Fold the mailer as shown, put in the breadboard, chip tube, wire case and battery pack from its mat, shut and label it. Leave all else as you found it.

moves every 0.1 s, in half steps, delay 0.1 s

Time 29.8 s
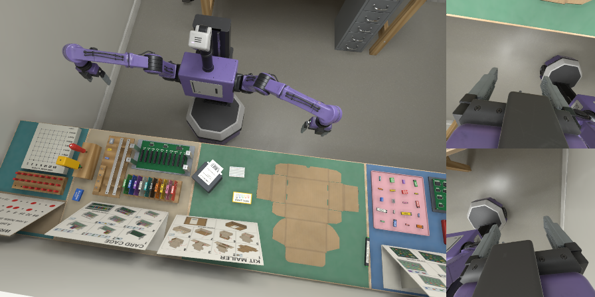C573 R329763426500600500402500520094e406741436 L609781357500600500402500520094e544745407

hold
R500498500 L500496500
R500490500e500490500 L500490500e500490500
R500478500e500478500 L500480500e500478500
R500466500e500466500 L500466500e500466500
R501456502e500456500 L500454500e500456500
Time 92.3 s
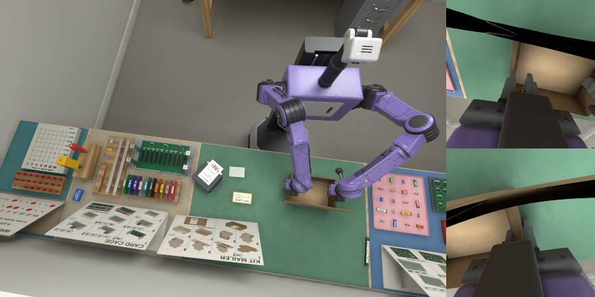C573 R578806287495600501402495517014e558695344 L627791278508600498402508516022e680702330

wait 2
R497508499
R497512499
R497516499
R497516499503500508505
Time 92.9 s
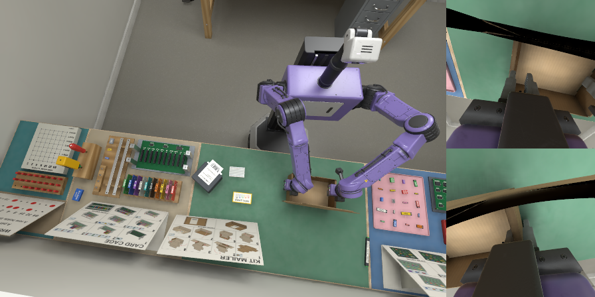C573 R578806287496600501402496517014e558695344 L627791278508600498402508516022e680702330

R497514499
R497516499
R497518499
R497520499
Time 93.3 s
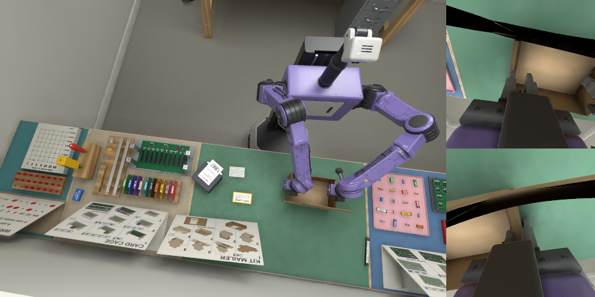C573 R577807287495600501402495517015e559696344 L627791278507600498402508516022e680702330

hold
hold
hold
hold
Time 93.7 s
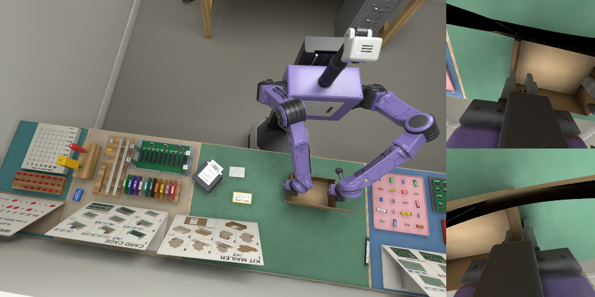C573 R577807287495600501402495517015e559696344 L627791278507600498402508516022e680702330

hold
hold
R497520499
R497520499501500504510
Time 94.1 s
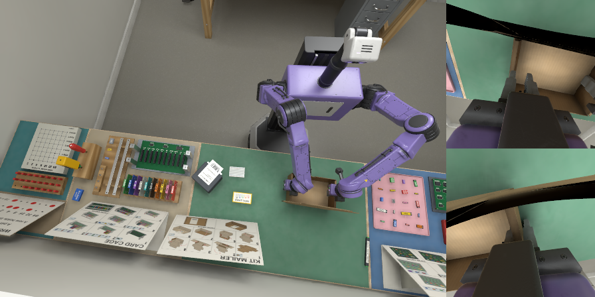C573 R578807287495600501402495517015e559696344 L627791278507600498402508516022e680702330

R499512498501500502507
R502498499502500499500
R502476499501500497500
R504454499501500496500
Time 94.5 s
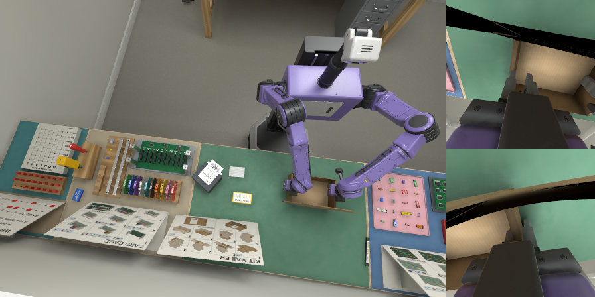C573 R578807287496600501402496517015e558696344 L627791278507600498402508516022e680702330

R503454497
hold
R501490497
hold
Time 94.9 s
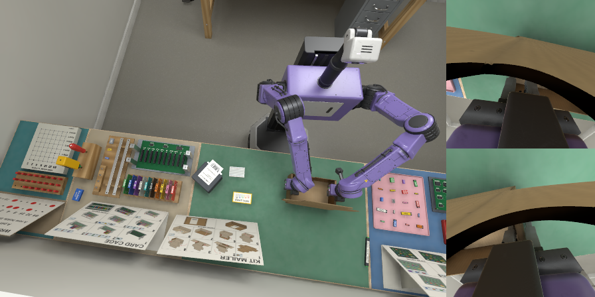C573 R578801287498600500401498517022e556692347 L627791278507600498402508516022e680702330

hold
hold
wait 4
R498504494
hold
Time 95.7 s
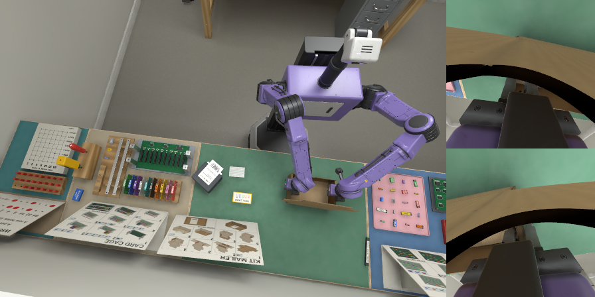C573 R578801287498600501401498517022e556692347 L627791278507600498402508516022e680702330

hold
hold
R501502497
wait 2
R501476497501500497500
R501452497501500496500
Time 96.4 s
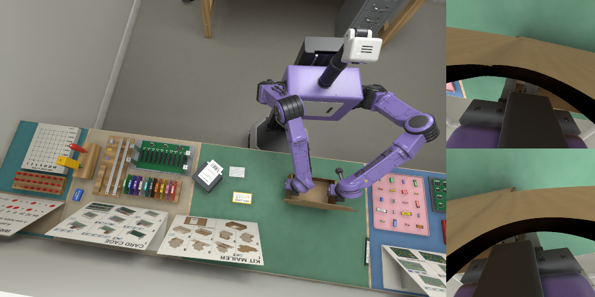C573 R578801287498600501401498517022e556693346 L627791278507600498402508516022e680702330

R501430497499500498500
R502428499501500502500
R511444496502500506500
R523470494503500508500
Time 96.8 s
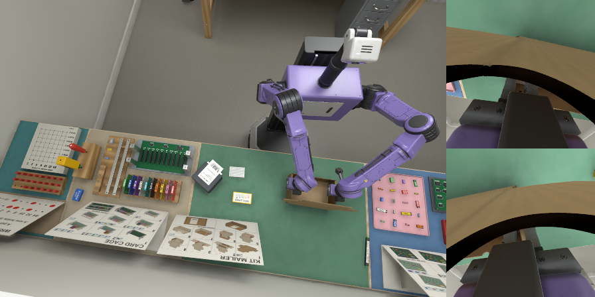C573 R578790287498600500401498517022e554689351 L627791278508600498402508516022e680702330

R528498494503500509500
R525516493501500508500
R518528496
R509534497e509516484
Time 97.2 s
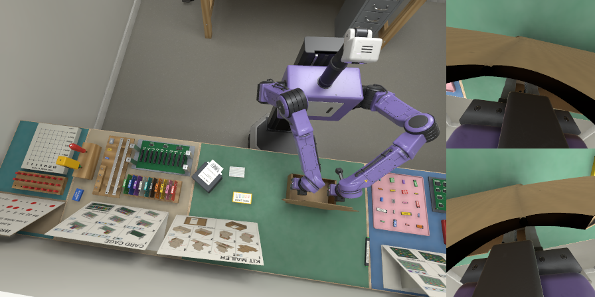C573 R582789286494600501402494517022e558689351 L627791278507600498402508516022e680702330

R503534497e503514484
R499536498e500514483
R499536496502500499500
R497538497
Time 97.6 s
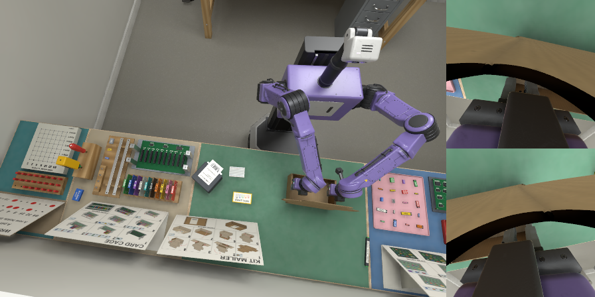C573 R583791286492600501402492517023e560690350 L627791278507600497402507516022e680702330

hold
R497536497
R499528496
R499520498
R501518497
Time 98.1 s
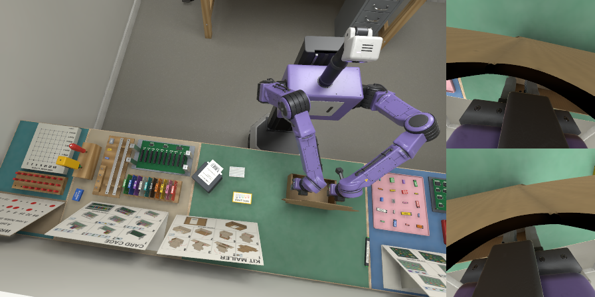C573 R583791286491600501402491517023e560691349 L627791278507600497402507516022e680702330

hold
hold
hold
R501500497 L502490499
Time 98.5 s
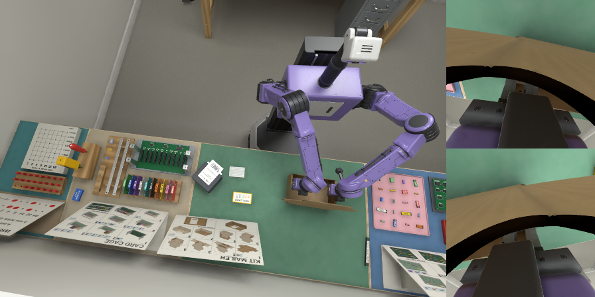C573 R583791286492600501402492517023e560691350 L627791278507600498402508516022e681702330

R495478498501498497540 L508468497503500501525
R475458501501486496540 L537448491497500503500
R447444506501470496540 L573440484487500505500e571476538
R420450514501452496525 L606454481481500505500e597486546
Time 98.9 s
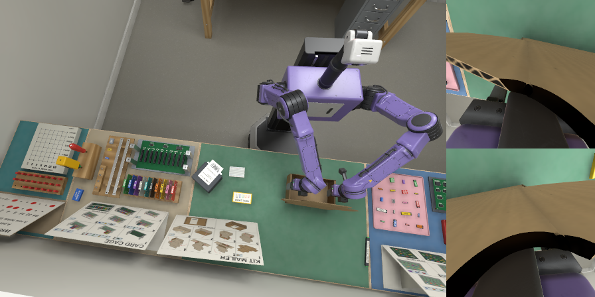C573 R581787286493600502401493513063e558689351 L630786277506600497402507516047e682701332

R402468516501442497500 L623474477479500506500e609498550
R393488515502436499500 L631492468477500506500e609510550
R388498513502434499500 L629498458477500506500e604520547
R385502512504432499500 L618500438477500506500
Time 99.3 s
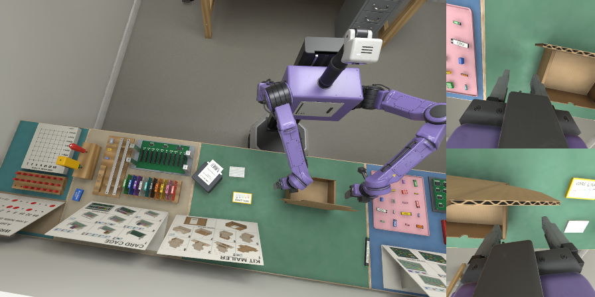C573 R565782288494600500402494481087e544685355 L650781273503599485401505515047e699699340

R388500507503430497500 L602500416477500506500
R391502499503430497500 L573500391479500506500
R395504487501430497500 L547500372479500506500e495540462
R402506476502430499500 L526500361481500505500e473544444
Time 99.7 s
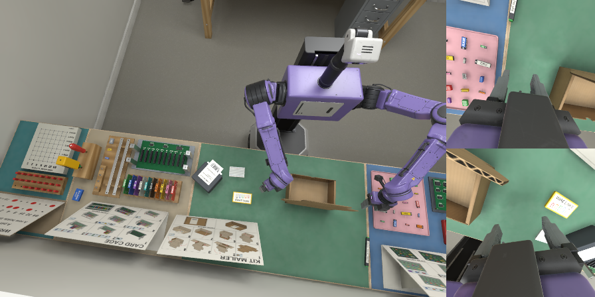C573 R547782289496600499417497445087e527686359 L666781259499596473401503515047e710704343

R407504466502428499500 L514500357482500504500e457548435
R413502459502428499500 L507500355482500504500e445552431
R417506451501428497500 L505500354482500504500e436560428
R420512448501430497500 L503502354482500504500e425570427
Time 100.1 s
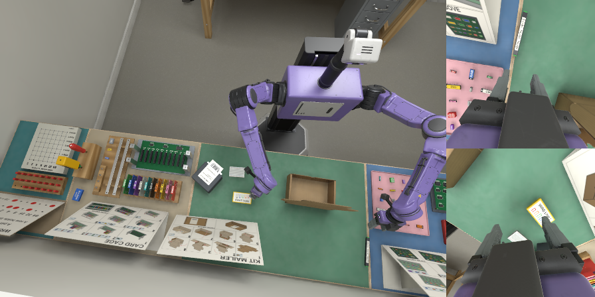C573 R532782284498600499445498416087e513693358 L669781236496593464401502515047e704712333

R422524448501432497500 L501512357482500504500e415586429
R433548456502442499500 L500538377485500505500
R450570467502454499500 L500566400487500505500
R470574481 L498578437
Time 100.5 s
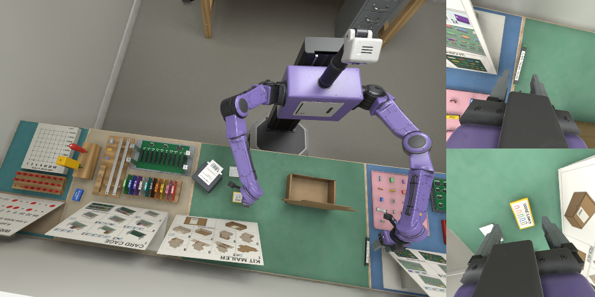C573 R520787276500600500479500402087e505703354 L670784214494590457401501515047e691725321

R487564492500486500500 L497574469
R495540498e492522490 L496550489
hold
hold
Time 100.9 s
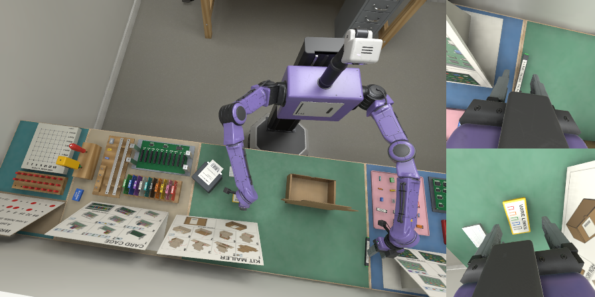C573 R518797274500600501488501401087e504709350 L670794208493589454401500515047e684736317

hold
hold
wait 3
R501498504 L498500501
hold
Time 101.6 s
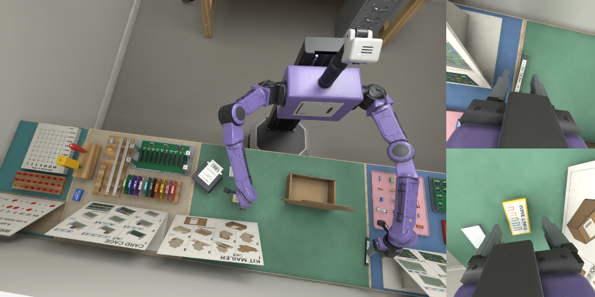C573 R518797274500600500487500401087e503710350 L670795208493589454401500515047e683737317

hold
hold
hold
R498516505 L497512503498508501500
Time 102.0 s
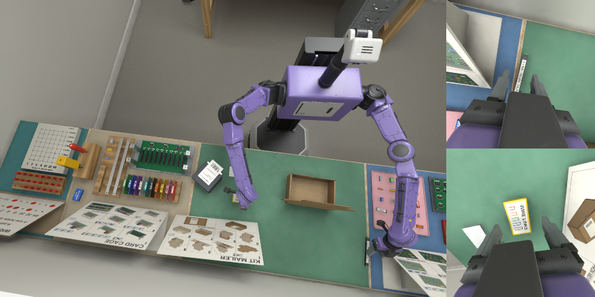C573 R518797274500600500487500401087e503710350 L669795208493589454401500515047e683737317

R496534508 L496528506498514501500
R497550510499500498500 L496548506498514501500
R498556507 L497560503
R498548505 L498554501
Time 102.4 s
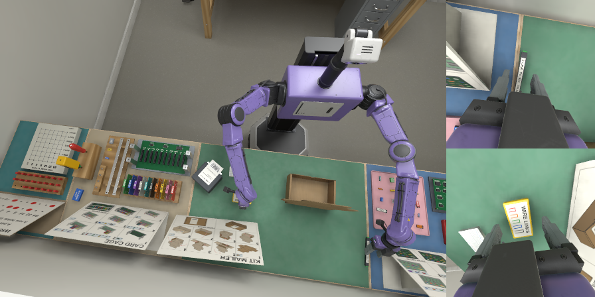C573 R517802275500600500487500401087e502711350 L669800209490588454402500521047e685738317

R499536503 L498540501
R501520502 L500522500
R501510502500500500463 L501510502500500500463
R501504502 L500504500
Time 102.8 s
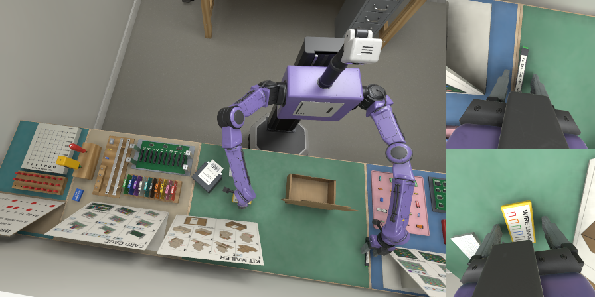C573 R517808276500600500487500401086e502713348 L669806209490588454402500522047e685742316

R500504500 L500502500
hold
R500500500 L500500500
R500486500500500500495 L500484500500500500495
R500466500 L500464500
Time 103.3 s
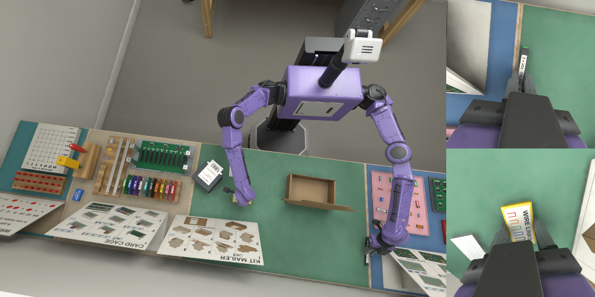C573 R517808276500600500487500401054e502713348 L669807209490588454402500522014e684742316

R500436500 L500436500
R501414502 L501416502
R500402500e499468528 L501402502
R500402500e501470527 L501402502
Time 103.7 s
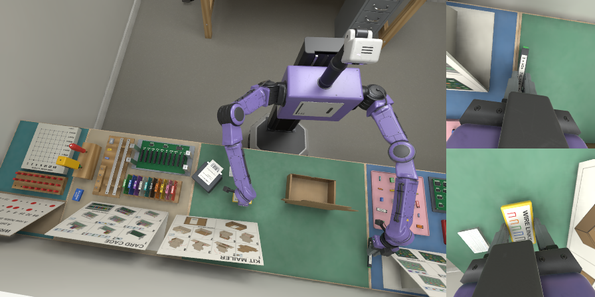C573 R517800276500600500487500401054e502710351 L669799209490588454402500522014e685737317

R500416500e502476523 L500416500
R500434500 L500434500
R500460500 L500460500
R500480500
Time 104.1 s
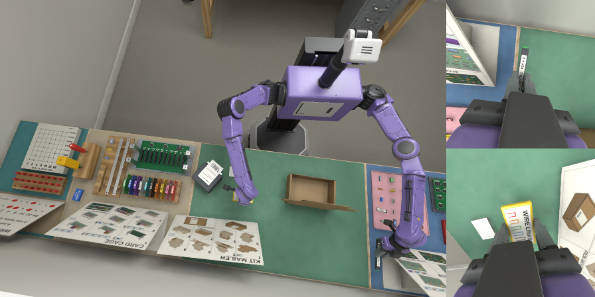C573 R517786276500600500487500401054e502706355 L669784209490588454402500522014e685732318

hold
hold
L500498500
hold
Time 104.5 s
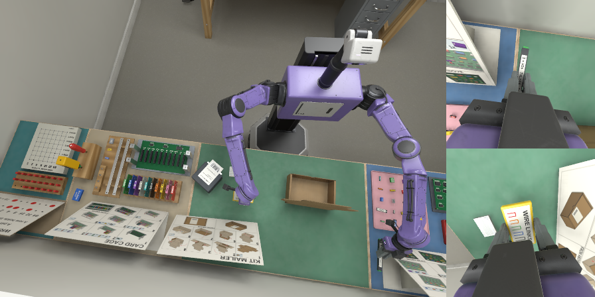C573 R517784276500600500487500401054e503705355 L669782209490588454402500522014e685731318

R510498509
R528496526
R552494549
R575492573500502500500
R591490588
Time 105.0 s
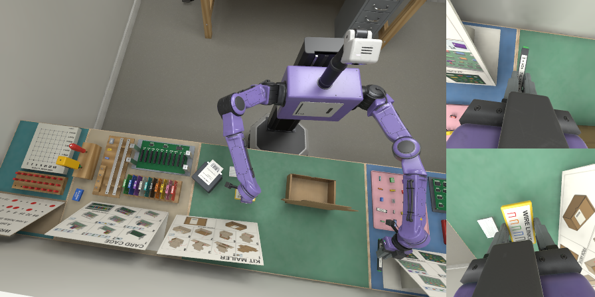C573 R521783279500600500487500401054e503703357 L669782209490588454402500522014e685731318

R600488596e506458547
R607488591e515460537
R616490579502502499500e531462521
R625494553e551464494
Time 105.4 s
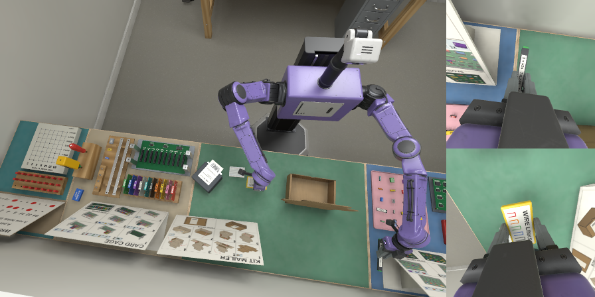C573 R536782293500600499487499401054e504696365 L669782209490588454402500522014e685731318

R633496520e571470466
R640498492500502500500e585480446
R642500474
R643500467
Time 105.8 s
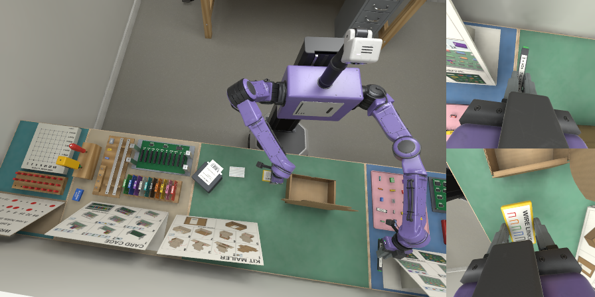C573 R557781299499600500485500401054e514690362 L669782209490588454402500522014e685731318

R643500465
R643500465
R645500465
R645500465499502498500
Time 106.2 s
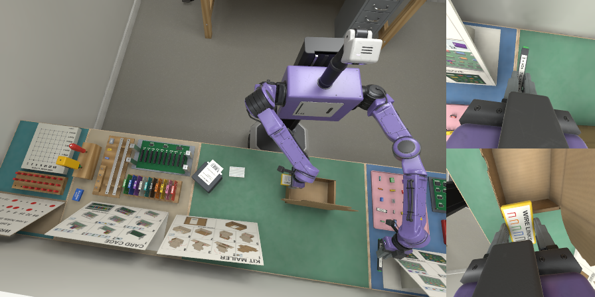C573 R579781293499600500485500401054e530690352 L669782209490588454402500522014e685731318

R645502465
R633516462e601546451
R619542459e592560448
R587574458
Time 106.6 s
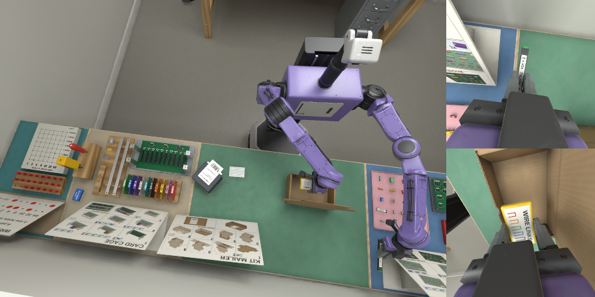C573 R601781287499600500484500401054e548695344 L669782209490588454402500522014e685731318

R551606458
R521616463 L498500513500506500500
R504610469499500498500 L495498538501514497500e557472522
R498586477 L494494572501526497500e594452543
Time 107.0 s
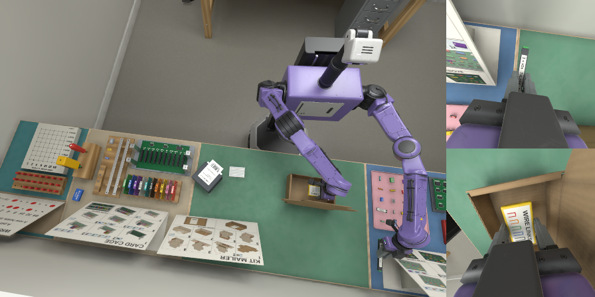C573 R612795281499600500484500401054e559706335 L669782209489588454403500522014e685730318

R500558487 L492492607501538497500
R501534496 L491490633502548499500
L487492647504552499500
R500508500 L485492652504554499500e610482586
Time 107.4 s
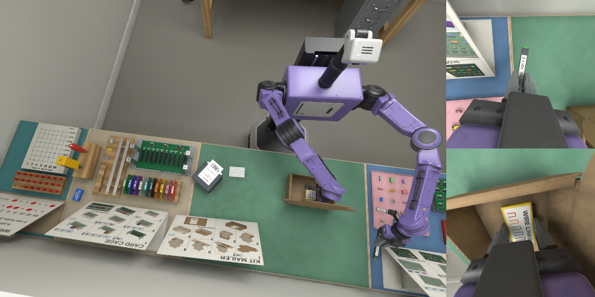C573 R612807278500600500484500401054e561713332 L668781223483588456408502539014e702722327

L485492652506554498500e601500585
R500502500500500500510 L487492652506554498500
R500500500500500500508 L487492652503554497500
R501490502 L473494644503556497500
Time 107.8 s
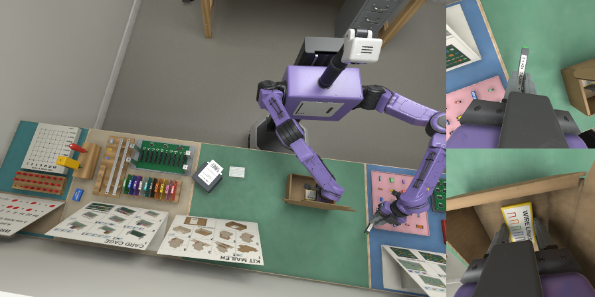C573 R612808278500600500484500401062e561714332 L666780248472589464423502564014e720720341

R500470506 L446496632503558497500
R501440515 L415496612505558496500
R502408523 L388498585505556496500e483490483
R494384530 L373500567505554496500e462482459
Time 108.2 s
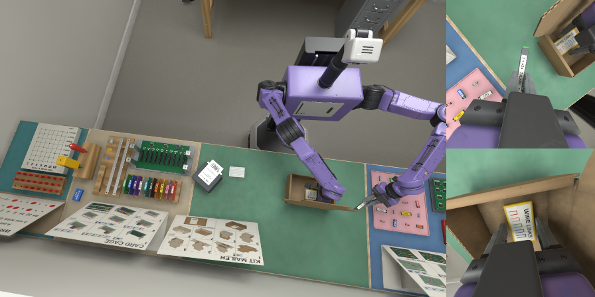C573 R613804279500600500484500401062e560711333 L659779269464590475447503585014e728721350

R479376537 L364502558504552499500e446480445
R450394539501498502500 L361500552502550499500e438478441
R413430542 L361500552502550499500e429480439
R383466540501496502500 L359500551501550497500e422482437
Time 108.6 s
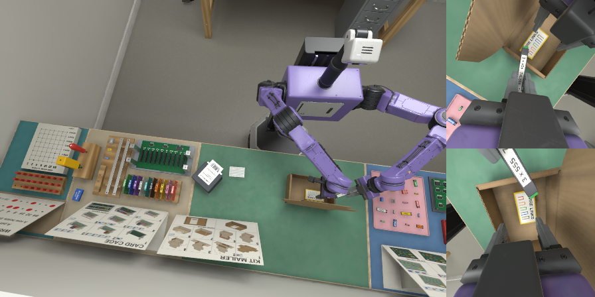C573 R610785284500600499484499401062e554699340 L638779279461591488474502597014e720718343

R364488536 L359500551501550497500e414486438
R358498536502496499525 L366514548502546499500e412496438
R356502537 L380536544502542499500e413510442
R358504536502496499500 L409570535502532499500e429524449
